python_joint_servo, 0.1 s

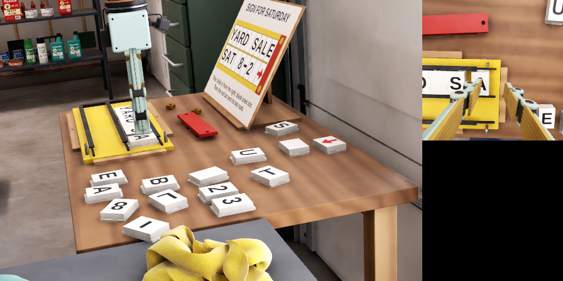R joints -3 41 111 0 27 10, 750 42 77, 1 0 -100, -11 -99 0, 52. Torso joints 69. Camera 587 -1341 456, 21 93 -30, 96 -25 -9
arm.servo_j([-0.059, 0.713, 1.942, -0.003, 0.479, 0.174])
arm.gripper.move(0.052)
torso.move(0.069)

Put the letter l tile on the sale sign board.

arm.servo_j([0.022, 0.712, 1.938, -0.008, 0.493, 0.308])
arm.gripper.move(0.051)
